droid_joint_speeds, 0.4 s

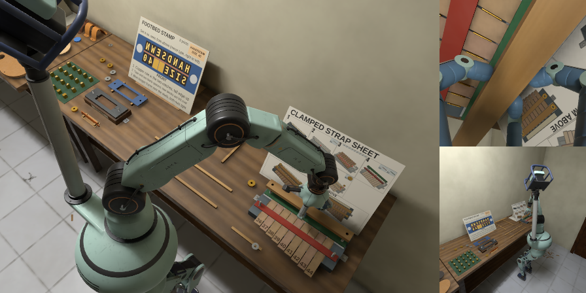R joints 47 39 88 11 46 -53, 377 -414 896, 5 -1 -100, 100 -1 5, 37, tips 0 -31 133, 19 14 131, -19 14 131. Torso joints 268. Base. Camera -245 -525 1954, 48 39 -79, 63 -77 0

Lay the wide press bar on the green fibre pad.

[-0.01, 0.05, 0.01, 0.01, -0.06, -0.01, 0.84, 0.000, 0.000, 0.000, 0.000, 0.000, 0.000, 0.000, 0.000, 0.000, 0.000, 0.000, 0.000, 0.000]
